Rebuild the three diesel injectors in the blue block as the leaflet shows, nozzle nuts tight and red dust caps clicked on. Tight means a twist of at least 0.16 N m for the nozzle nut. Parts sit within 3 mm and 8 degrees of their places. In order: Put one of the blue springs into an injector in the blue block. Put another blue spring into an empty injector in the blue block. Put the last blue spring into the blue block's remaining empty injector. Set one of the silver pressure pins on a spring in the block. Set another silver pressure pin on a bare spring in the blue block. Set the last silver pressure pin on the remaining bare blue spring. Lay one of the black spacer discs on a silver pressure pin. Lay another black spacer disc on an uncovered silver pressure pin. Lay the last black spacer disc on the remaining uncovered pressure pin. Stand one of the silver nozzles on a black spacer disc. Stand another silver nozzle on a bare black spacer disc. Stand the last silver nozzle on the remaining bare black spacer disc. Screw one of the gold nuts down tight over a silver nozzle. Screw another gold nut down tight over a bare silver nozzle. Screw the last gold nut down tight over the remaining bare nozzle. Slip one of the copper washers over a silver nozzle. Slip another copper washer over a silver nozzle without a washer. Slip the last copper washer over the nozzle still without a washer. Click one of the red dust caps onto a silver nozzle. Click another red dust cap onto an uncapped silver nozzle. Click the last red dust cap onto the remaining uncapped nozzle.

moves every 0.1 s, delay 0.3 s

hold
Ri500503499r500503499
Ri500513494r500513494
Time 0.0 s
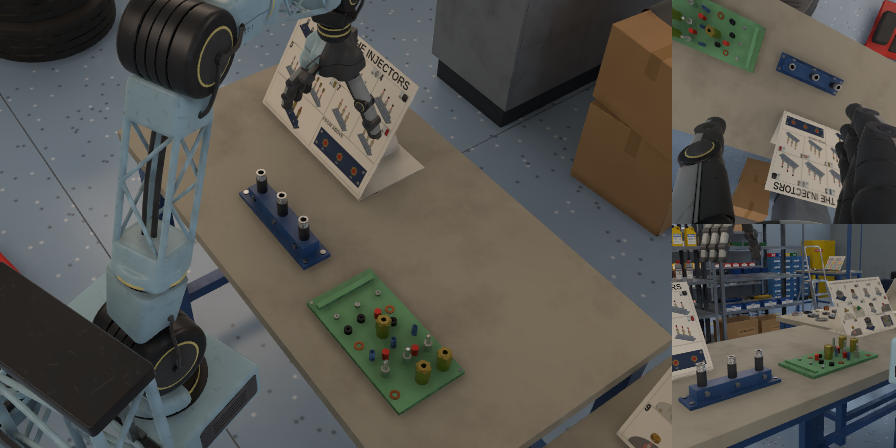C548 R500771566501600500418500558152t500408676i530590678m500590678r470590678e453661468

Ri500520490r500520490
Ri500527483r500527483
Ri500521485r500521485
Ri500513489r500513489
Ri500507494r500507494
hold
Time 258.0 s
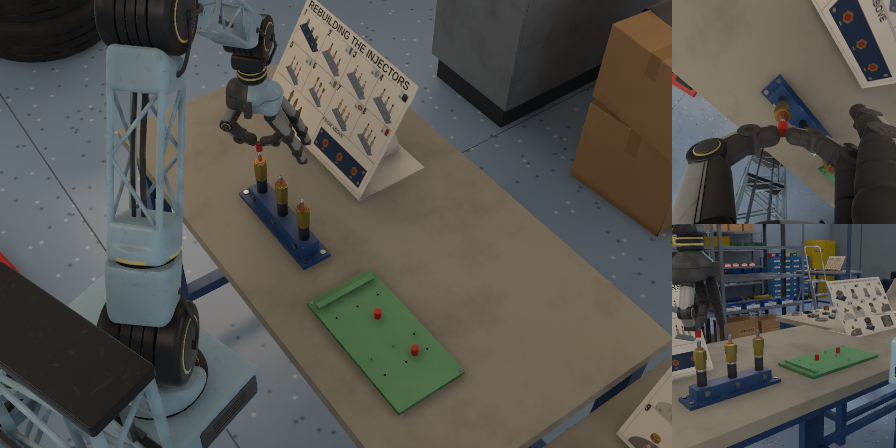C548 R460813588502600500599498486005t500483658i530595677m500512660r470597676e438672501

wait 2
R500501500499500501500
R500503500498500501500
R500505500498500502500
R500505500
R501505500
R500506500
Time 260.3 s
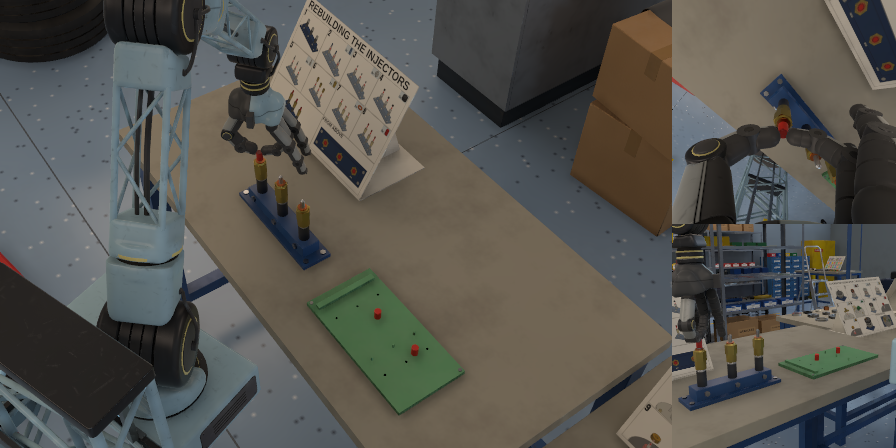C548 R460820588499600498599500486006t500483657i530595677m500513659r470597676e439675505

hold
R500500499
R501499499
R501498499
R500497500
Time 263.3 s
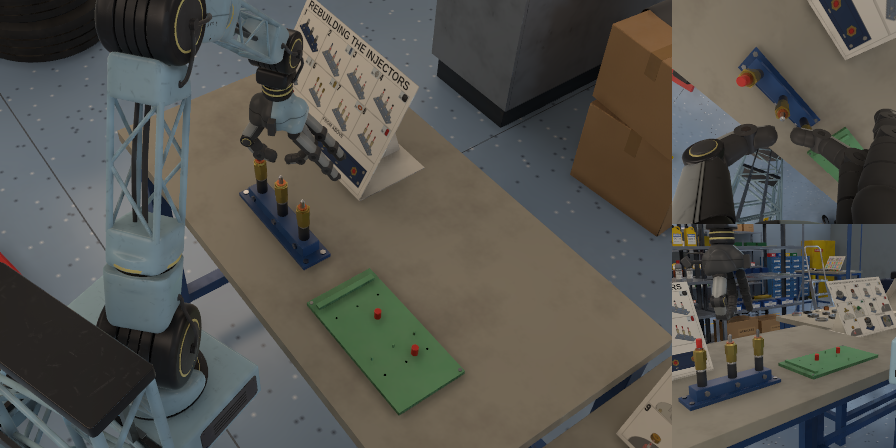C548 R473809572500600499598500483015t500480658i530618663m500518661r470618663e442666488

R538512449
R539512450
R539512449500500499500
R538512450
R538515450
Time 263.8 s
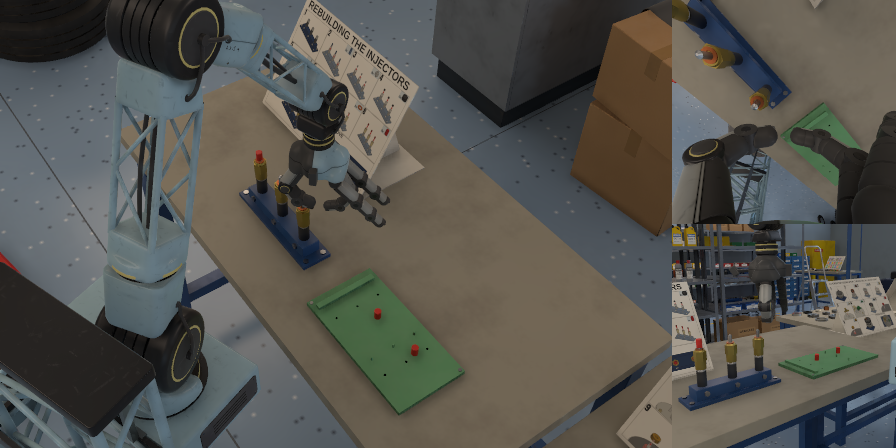C548 R496817543500600499599500483015t500480658i530625657m500518661r470625657e448664479

R537520452
R532527459500500499500
R525533468
R515533480
R507528490
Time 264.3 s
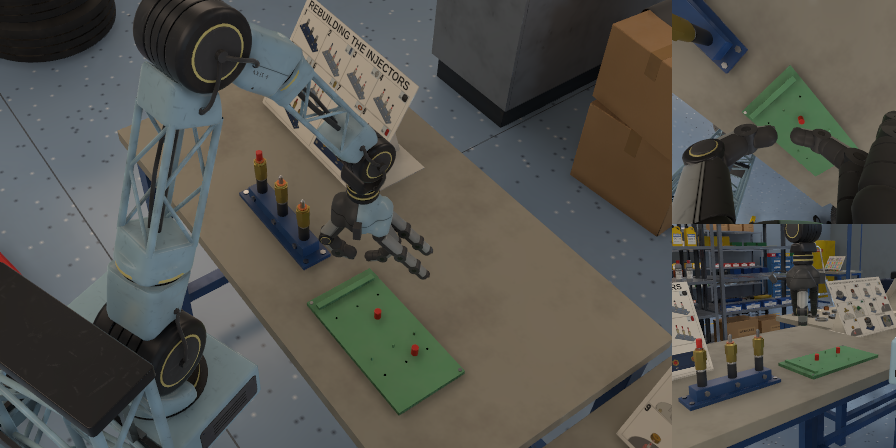C548 R516825516501600499599499483015t500480658i530625657m500518661r470625657e458664475

R502517496
R500509499
hold
R500501501
hold
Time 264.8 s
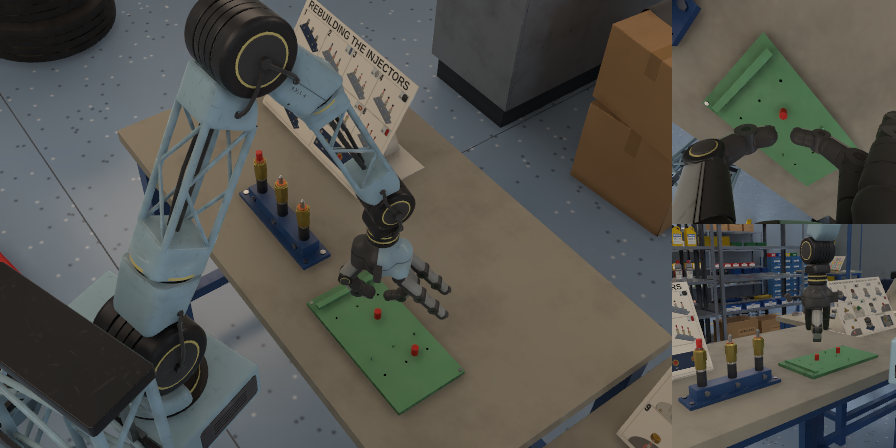C548 R524839506501600500599499483015t500480658i530625657m500518661r470625657e471670480

R500500500
hold
hold
R500509500
R501517500
R501521500
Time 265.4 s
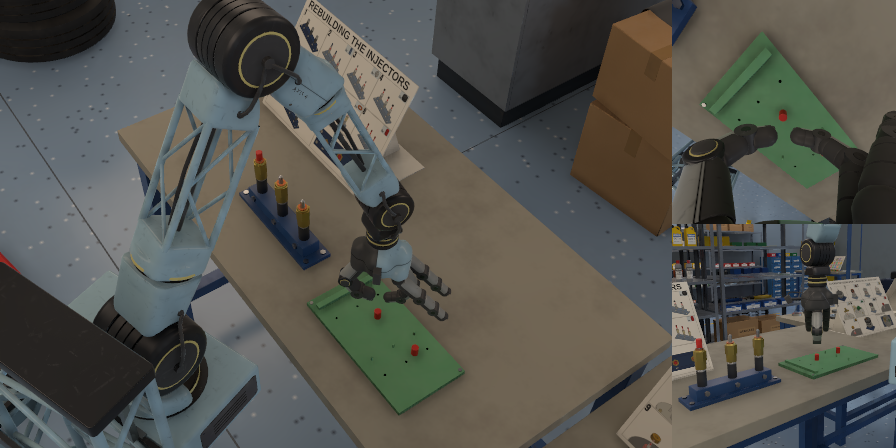C548 R523840507501600500599498483015t500480658i530625657m500518661r470625657e472670481

R500519500
R499515499
R500510500
R500505500
R500503500
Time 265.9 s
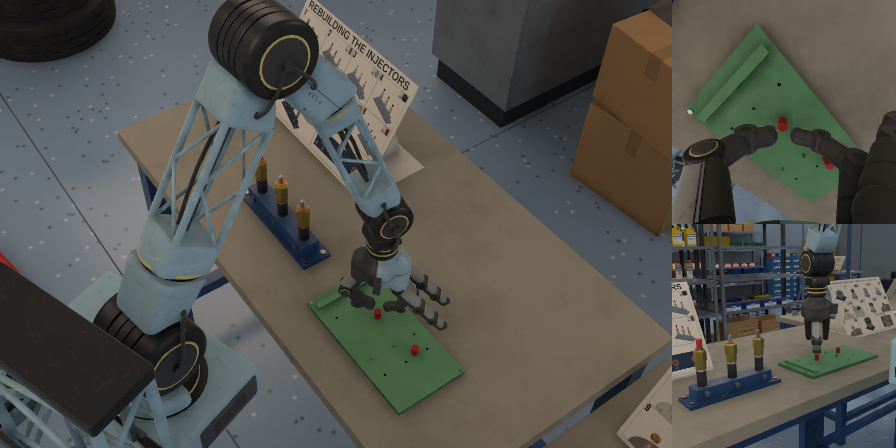C548 R524849507501600499599499483015t500480658i530625657m500518661r470625657e478675485

hold
hold
hold
hold
hold
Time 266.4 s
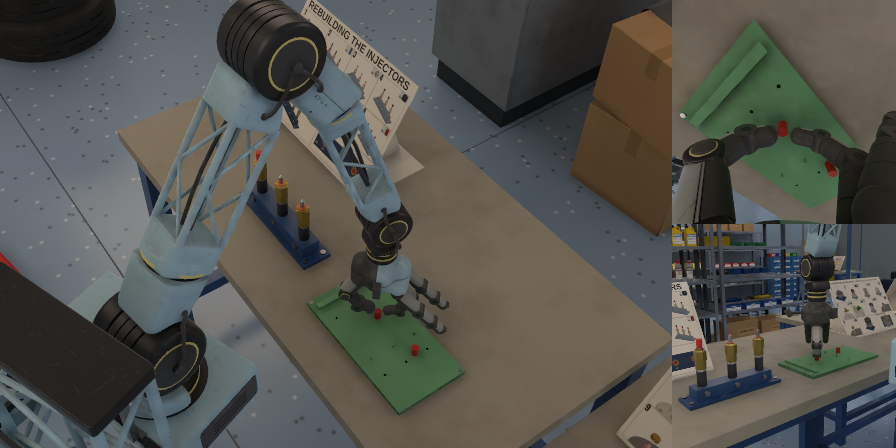C548 R524851507501600500599499483015t500480658i530625657m500518661r470625657e480676486

Rt500504500m500496499
Rt500505500m500494499
Rt500505500
Rt500504500m500495500
Rt500499500m500499500
Rt500501498i500498501m500496497r500498502
Rt500502498i500494505m500495497r500494505
Rt500503498i500493506r500492507
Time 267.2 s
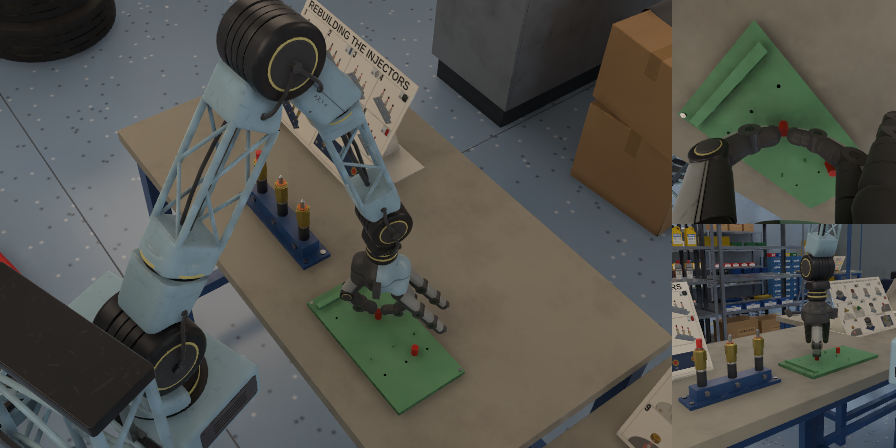C548 R524851507501600500599498483006t500484659i530625657m500513661r470625657e480676486

Ri500492506r500492506
Ri500492506r500492506
Ri500492506r500493505
Ri500492505r500492505
hold
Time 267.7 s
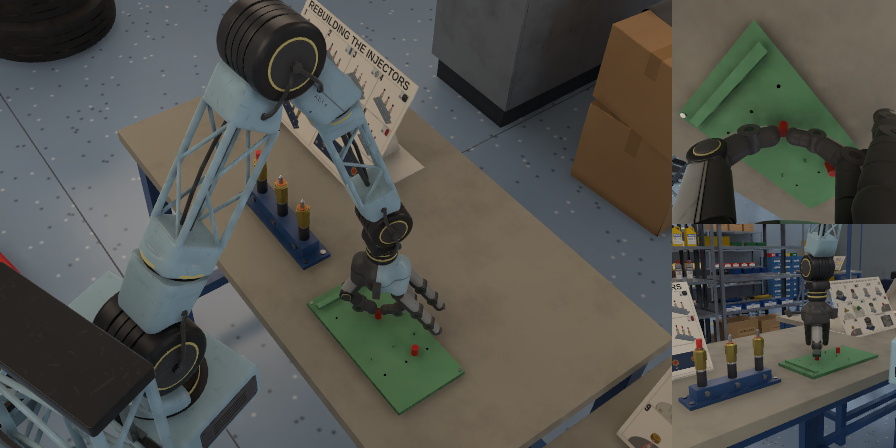C548 R524851507501600500599498483006t500483658i530615665m500513660r470616665e480676486

R500492500t500505497i500495503m500493496r500494503
R499478501t500506496i500493504m500491495r500493504
R495463505i500493504r500492504
R489451513500499500500i500494503r500492504
R482449523i500496502r500494503
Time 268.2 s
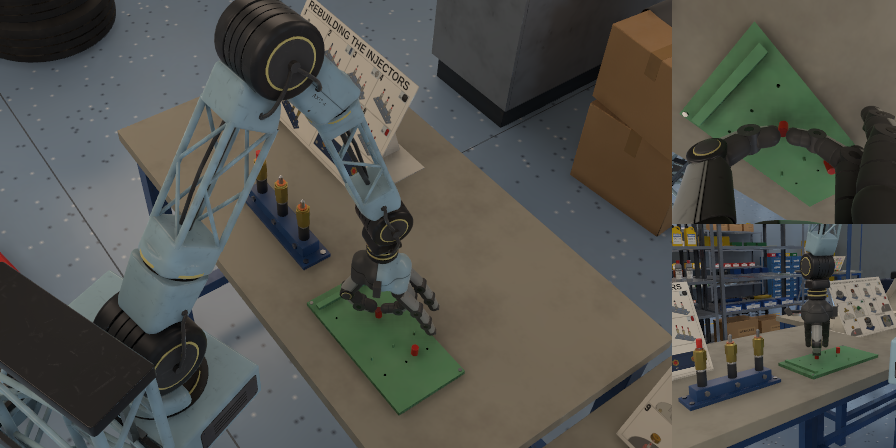C548 R524849507502600500599498483006t500483658i530606671m500513660r470605671e479676486

R475455532500499501500i500496502r500496502
R469464540500498502500
R466472545
R463478548499498502500
R462482549500498502500
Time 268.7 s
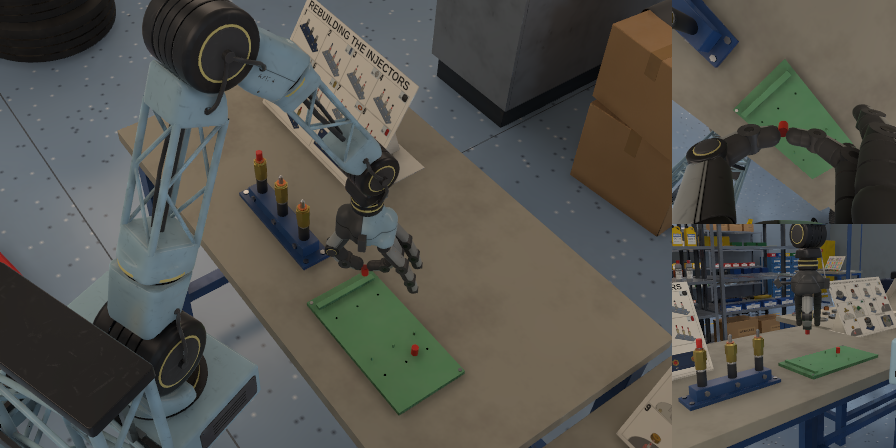C548 R516827515502600500599498484006t500483658i530598675m500513660r470596676e459665476

R462484549500498502500
R462484548500499502500
R462484548500499502500
R462485548501498502500
R463487546501498502500
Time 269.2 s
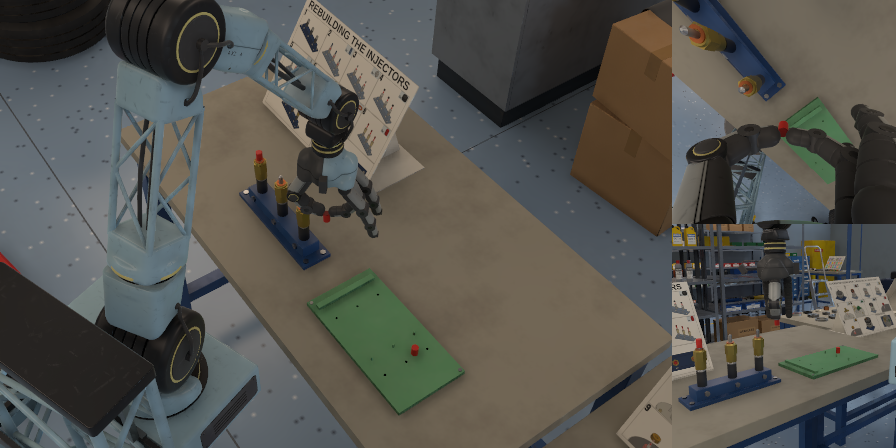C548 R495814542499600500599501487006t500483658i530596676m500513660r470595676e448663477

R465490544
R472498536500499501500
R483510522501499501500
R492515510
R498512503
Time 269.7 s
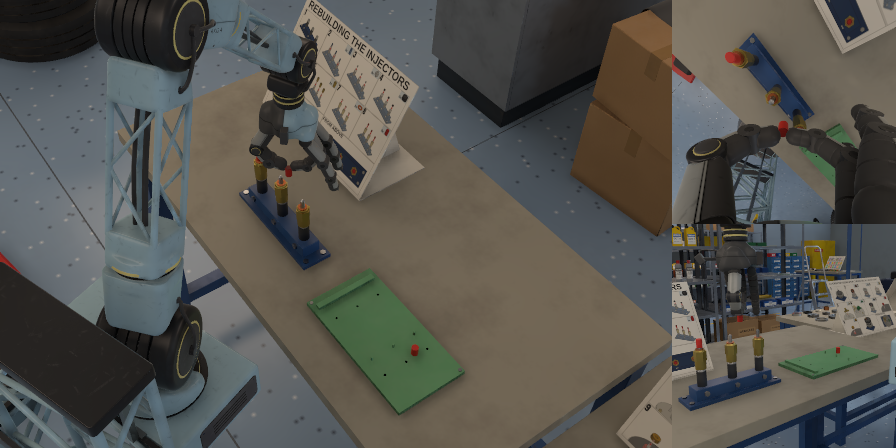C548 R476808566497600500599503489006t500483658i530596676m500513660r470595676e443664484

R500506500
hold
hold
hold
hold
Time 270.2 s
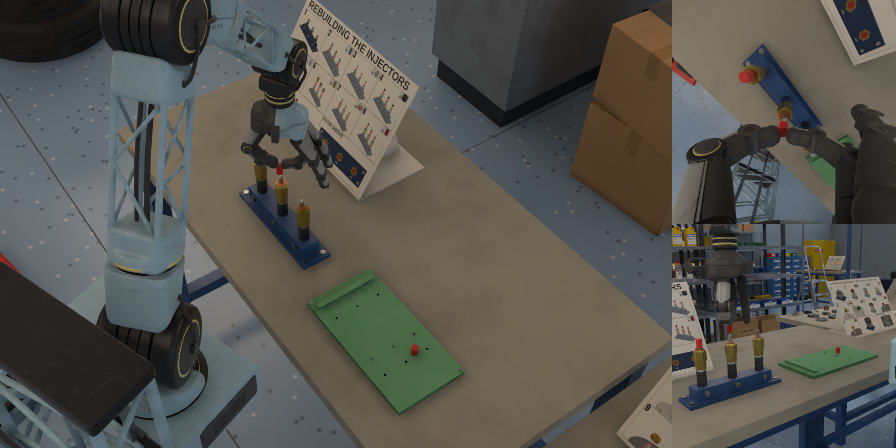C548 R472813571496600500599504490006t500483658i530596676m500513660r470595676e443667490

hold
R500502500
R500504500500500499500
R501505500
R501505500
R500506500
R500506500
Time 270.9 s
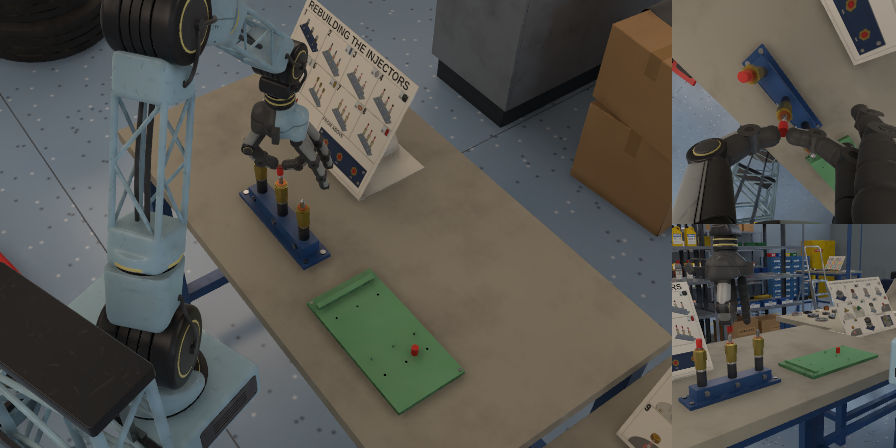C548 R473814571497600501599503490006t500483658i530596676m500513660r470595676e443667491

R500506500
R500506500
R500506500
R500505500
R500505499
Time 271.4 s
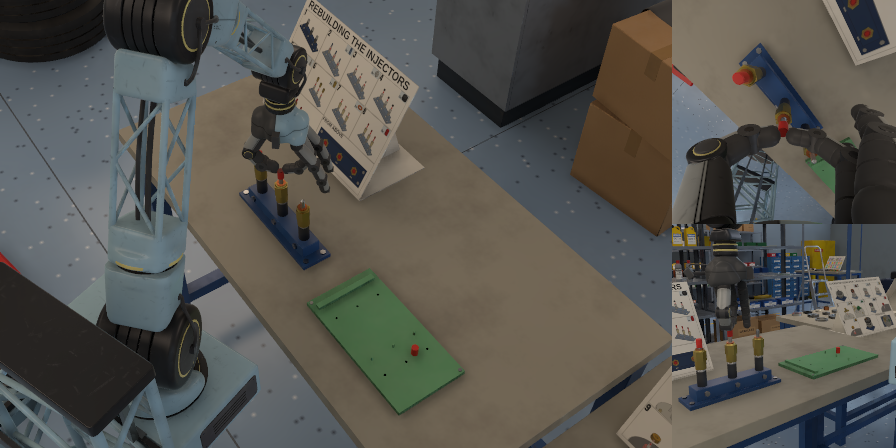C548 R473817571497600500599503490006t500483658i530596676m500513660r470595676e443668493

R500506499
R500506500
R500508500
R500509500
R500511499
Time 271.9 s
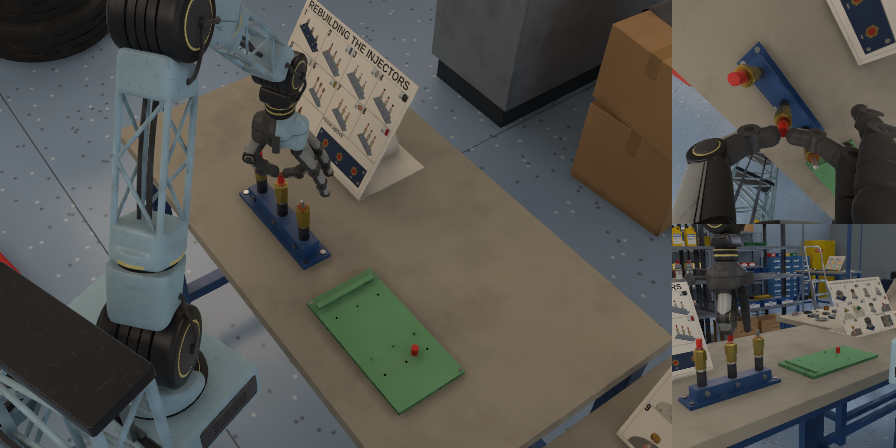C548 R473819571497600501599503490006t500483658i530596676m500513659r470595676e444669494

R500512499
R500500500
hold
hold
hold
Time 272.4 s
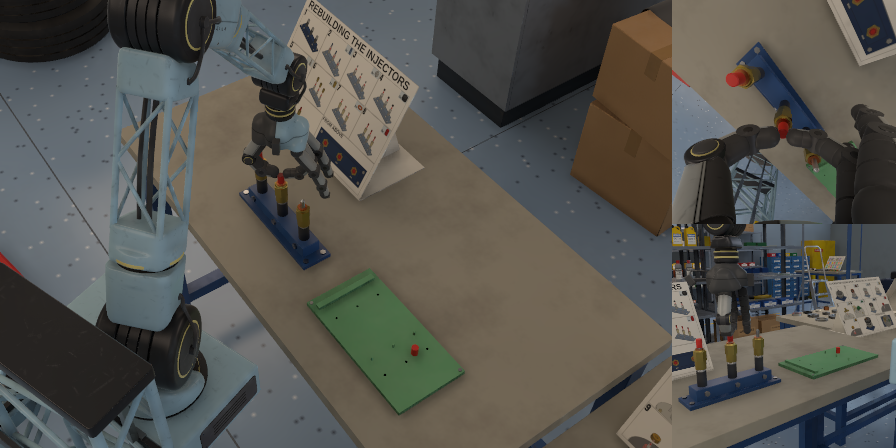C548 R473820571497600501599503490007t500483656i530596676m500513657r470595676e444669495

hold
hold
R500500499
R500499500
R500498500
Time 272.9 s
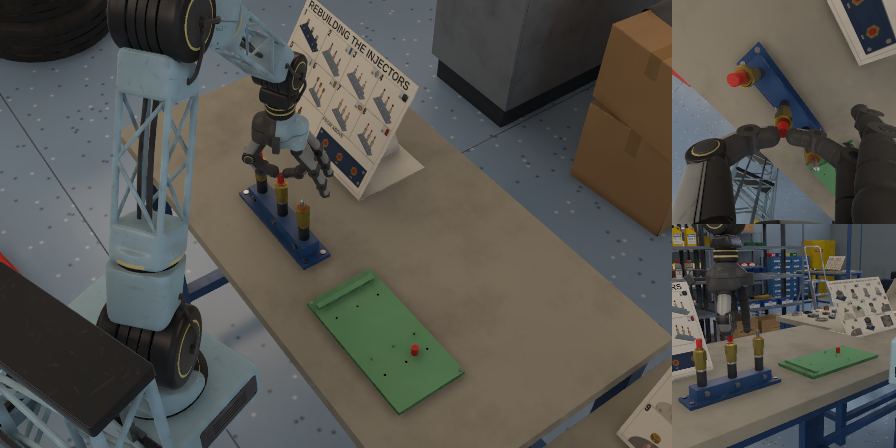C548 R473820571497600501599503490006t500483657i530596676m500513659r470595676e444669495

R501497500
hold
hold
hold
hold
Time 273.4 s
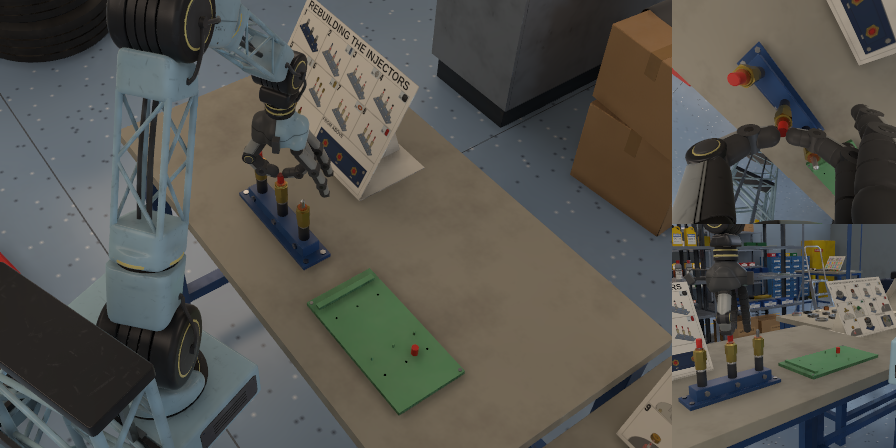C548 R473819571497600500599503490006t500483658i530596676m500512660r470595676e444669494

R500500500t500507497i500498500m500490495
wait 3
R500499500t500504498m500494497
R500499500500499500500t500501499m500499499
R500499500500498500500t500499500m500501500
R500499500500498500500
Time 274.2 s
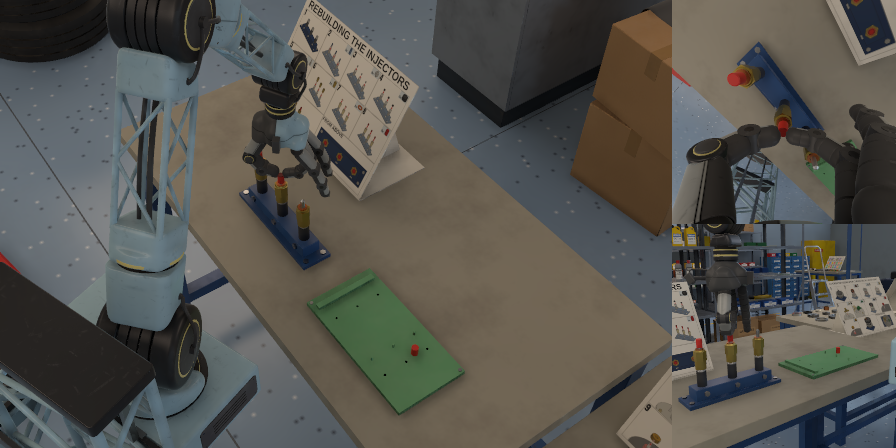C548 R473819571497600501599503490005t500483658i530594676m500512660r470595676e444669494

R500499499500498500500t500498500m500502500
R500497499t500498500m500502500
R502486497t500496500i500502499m500504500r500502499
R507476492t500498500i500511495r500511494
R520482475i500520489r500519489
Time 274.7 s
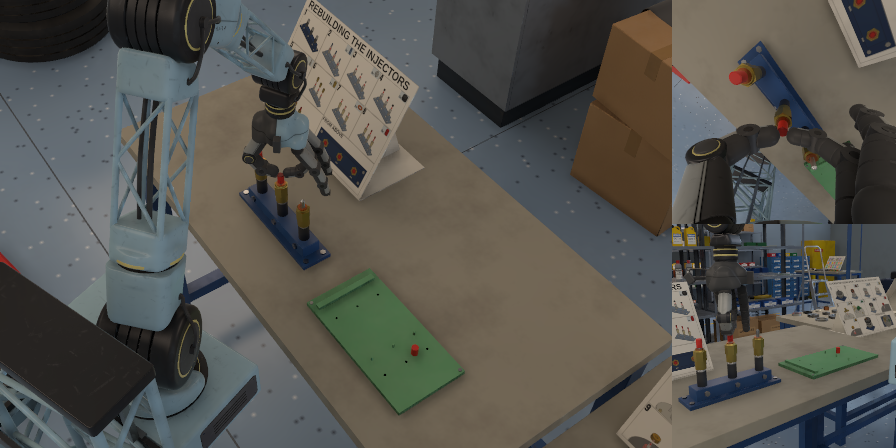C548 R473819571497600500600503493008t500482658i530594676m500514660r470595676e444669494

R532497459499500499500r500520488
R539509451i500515489r500517488
R539513450i500512491r500511492
R539515450500501499500r500507494
R539514450i500506496
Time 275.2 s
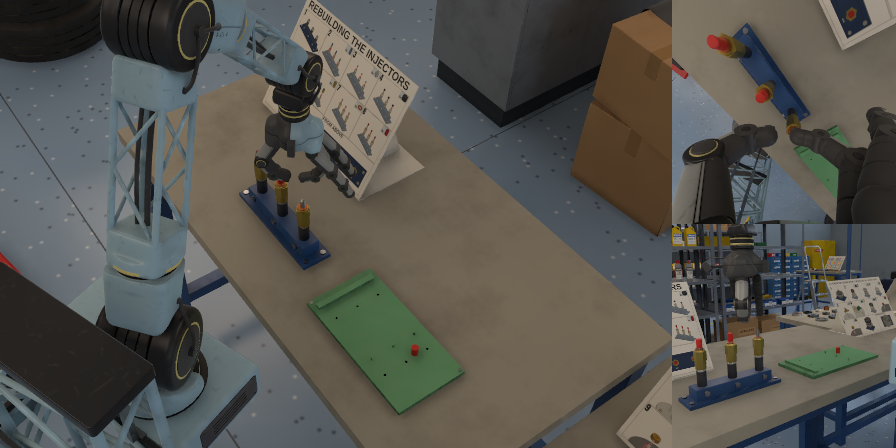C548 R483813559498600500600502493014t500480658i530613666m500517660r470615665e445665485

R539513450
R539514450499501499500
R539515450
R539514450500501499500
R540514450500501498500
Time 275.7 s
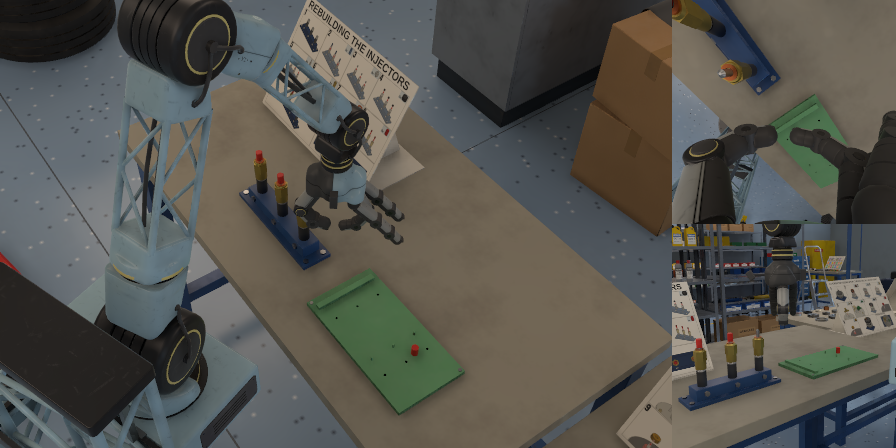C548 R503821532499600500600501493014t500480658i530624657m500517660r470624657e452664478

R539514450
R538514451
R539514451499501499500
R537515454
R532517459500501498500
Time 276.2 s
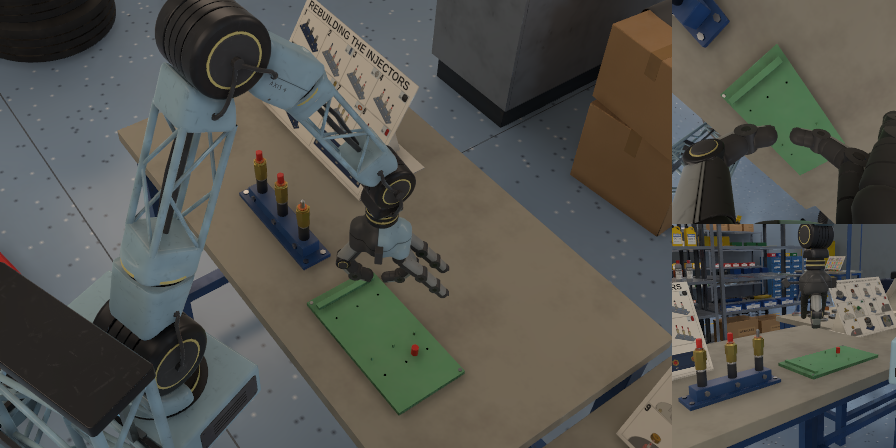C548 R522827509500600500600500491014t500480658i530624657m500517660r470624657e463665474

R523519471
R513519483
R506515493
R502508498
R500503499
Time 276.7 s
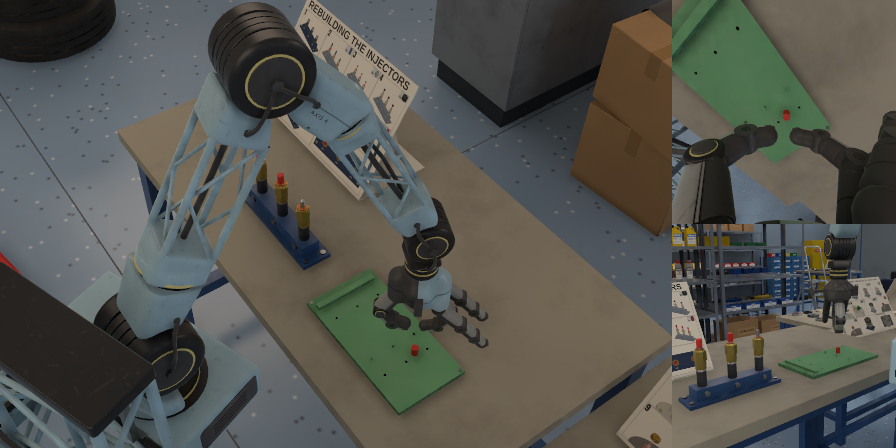C548 R540837486501600501600499490014t500480658i530624657m500517660r470624657e478670471

hold
hold
hold
hold
R500509501
R499517501
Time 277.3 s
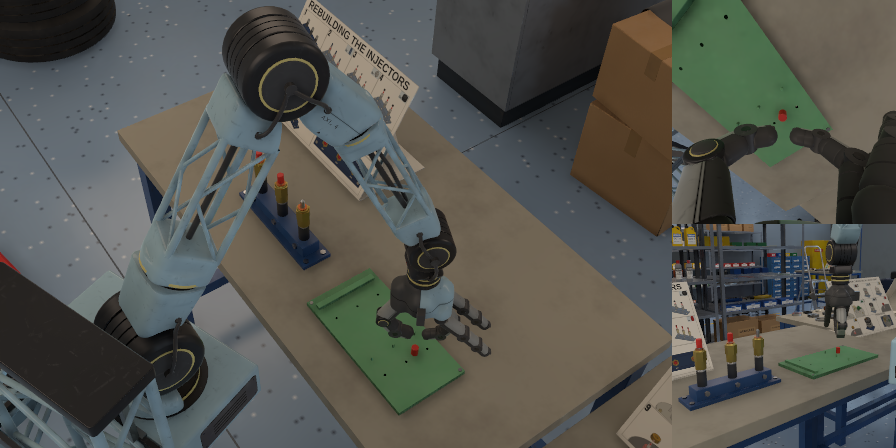C548 R541840485502600500599498490014t500480658i530624657m500517660r470624657e483672472

R500521500499500500500
R500519500
R500514501
R499510500
R499505500
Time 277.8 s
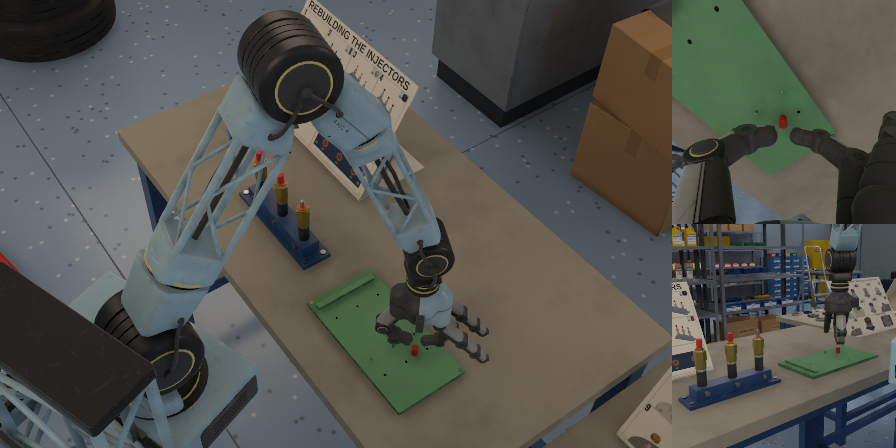C548 R541846485502600500599498490014t500480658i530624657m500517660r470624657e487675474

R500502500
hold
hold
hold
hold
hold
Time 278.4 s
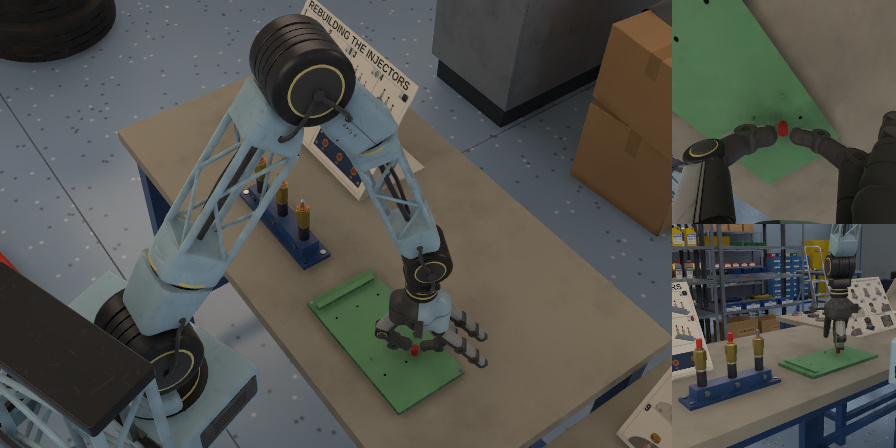C548 R541851485502600499599498490014t500480658i530624657m500517660r470624657e491678475

Rt500504500m500496500
Rt500506500m500495500
Rm500495500
Rt500505500m500494500
Rt500500499m500498499
R500501500t500501498i500497502m500495497r500497503
Rt500502497i500493506m500494496r500493506
Rt500504498i500493506m500494497r500493506
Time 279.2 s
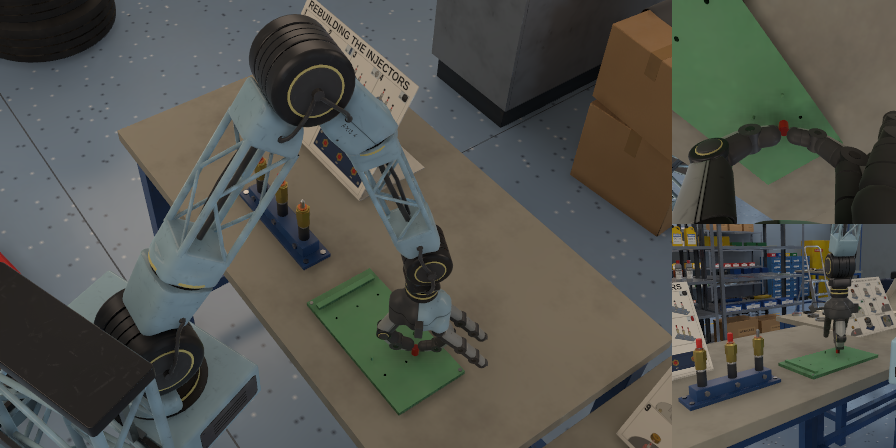C548 R541851485502600499599498490006t500484659i530624657m500514661r470624657e491678475

Rt500504498i500492506r500492506
Ri500492506r500492506
Ri500492506r500492506
Ri500492505r500492505
hold
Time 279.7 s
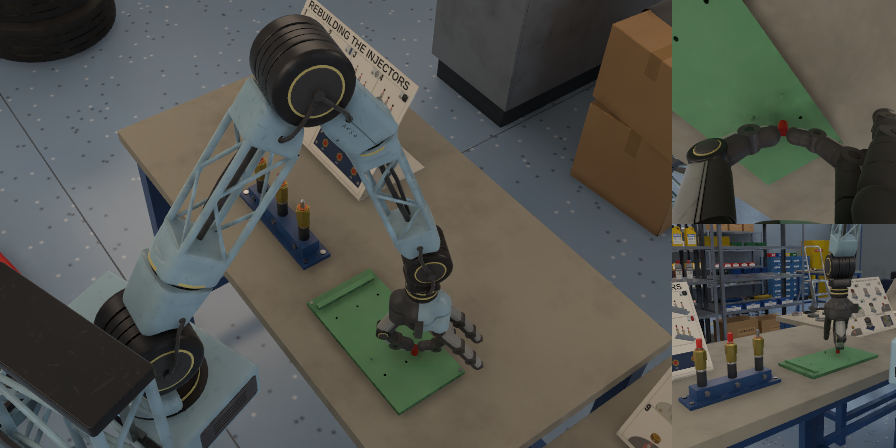C548 R541851485502600499599498490006t500483658i530617664m500513661r470617664e491678475

R499493501t500506497m500491495
R497481503t500507496i500494503m500489494r500494503
R488472514i500493504r500493504
R475471530i500492504r500492504
R467474541i500494503r500494503
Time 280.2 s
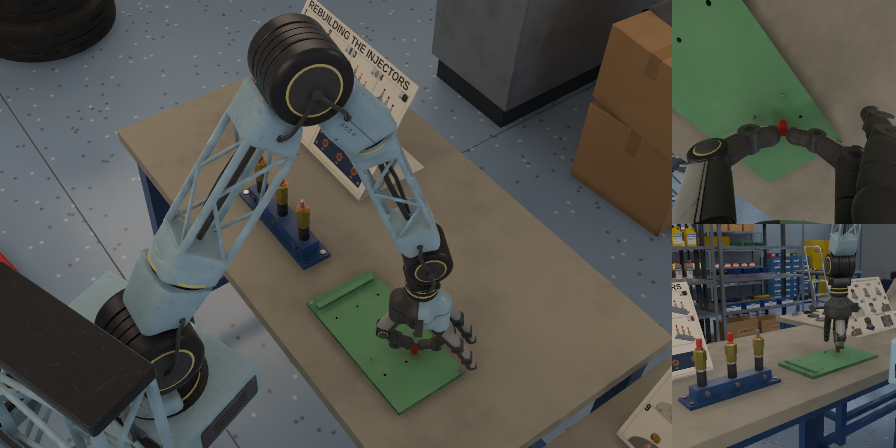C548 R541849485502600499599498490006t500483658i530605671m500513661r470606671e490677475

R464476545
R464477544500500501500i500497501r500497501
R464477544
R464477544
R464476545
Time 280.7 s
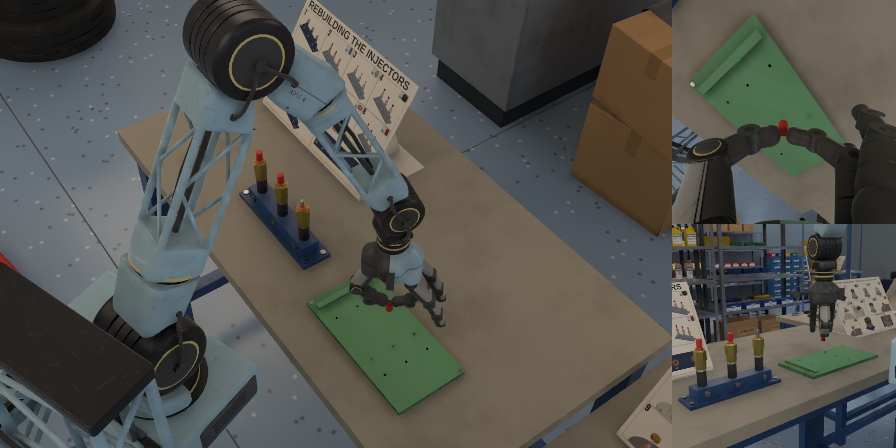C548 R526835503502600499599498490006t500483658i530596676m500513661r470597675e471669478

R464477545
R464477545
R463477544
R464476544
R465478543
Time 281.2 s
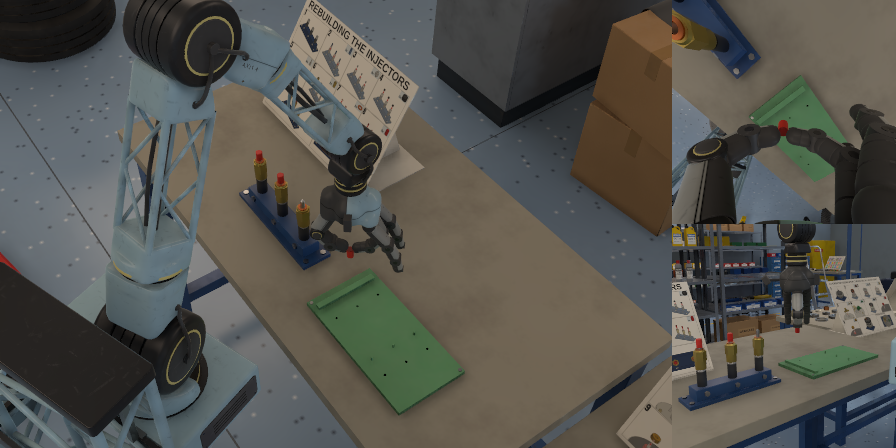C548 R509824524502600500599498490006t500483658i530594676m500513661r470595676e453664478

R468479541
R473486533
R481497523500500501500
R489505513
R496507506
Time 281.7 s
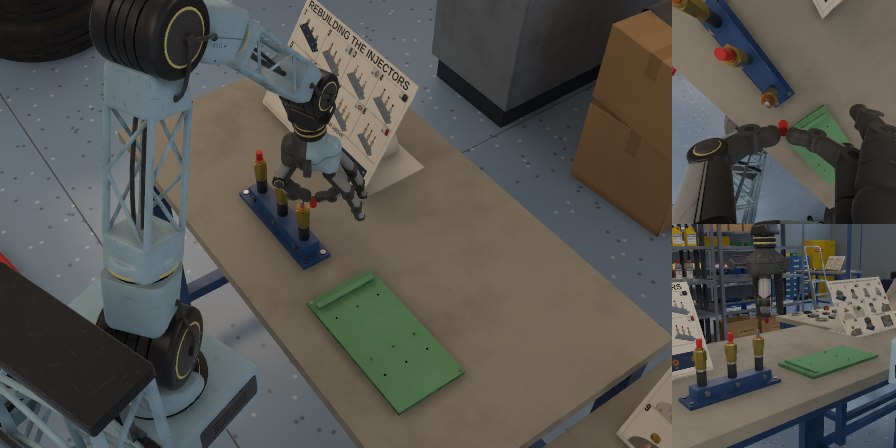C548 R489811548502600500599498490006t500483658i530594676m500513661r470595676e443662478

R499504501
hold
R500501500
hold
hold
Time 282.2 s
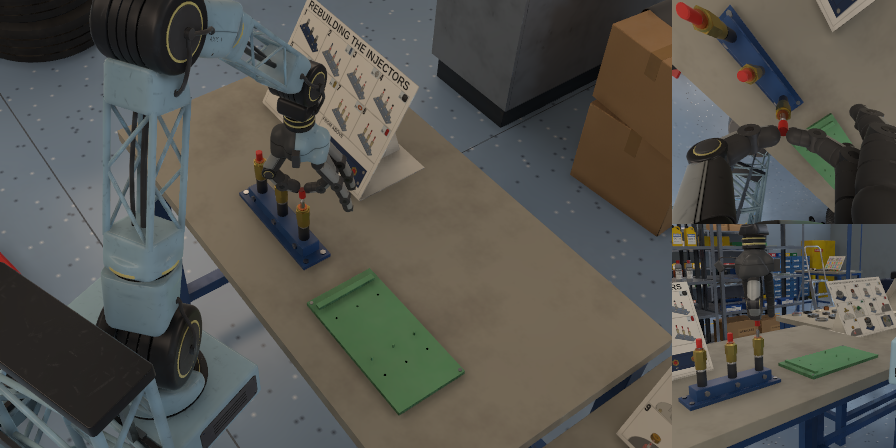C548 R485813553501600499599499490006t500483658i530594676m500513661r470595676e442663481

hold
R500501499
R500504500500500501500
R500505500
R500506501
R500506500
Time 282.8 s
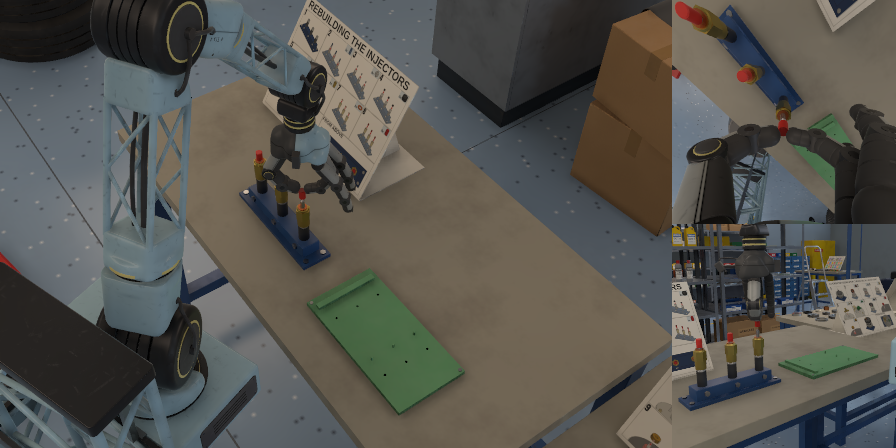C548 R485813553501600499599499490006t500483658i530594676m500513661r470595676e443664482

R500506500
R501506500
R500506500
R500506499
R500505499
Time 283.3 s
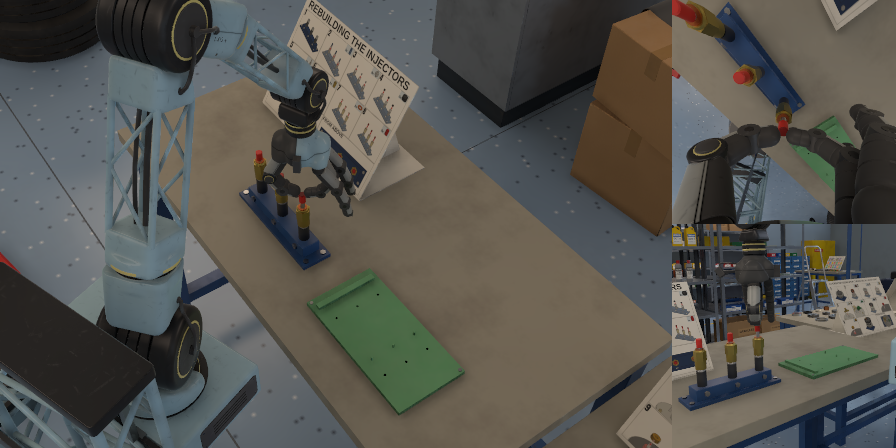C548 R485816554500600499599500490006t500483658i530594676m500513661r470595676e444665484

R500505500
R500506500
R500506500
R500508500
R500510500
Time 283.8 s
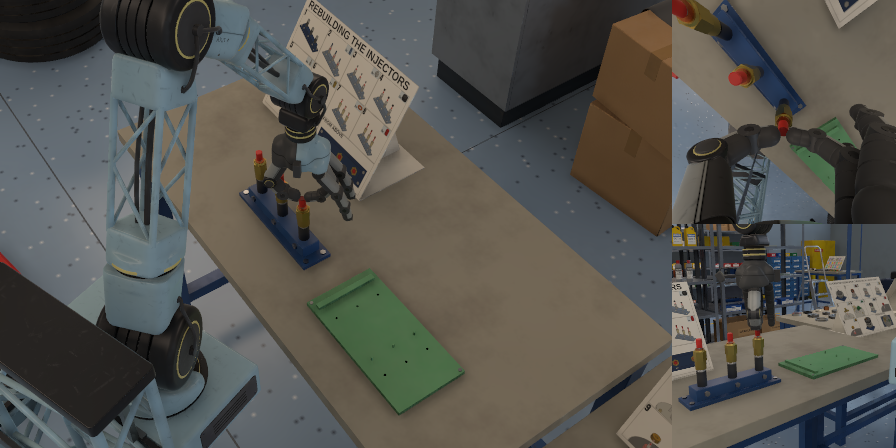C548 R485819553500600499599500490006t500483658i530594676m500513661r470595676e444665486

R500511500
R500500500
hold
hold
hold
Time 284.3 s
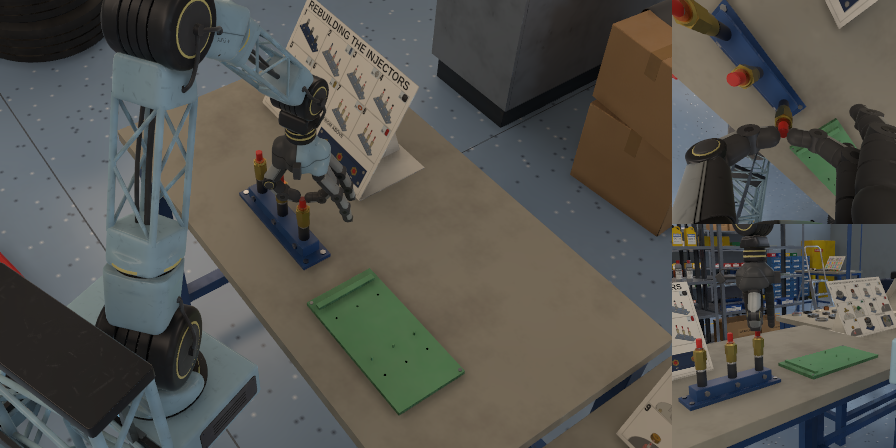C548 R485820553500600500599500490007t500483657i530594676m500513659r470595676e445666487

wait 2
R500500500
R500498500
hold
R500497500
hold
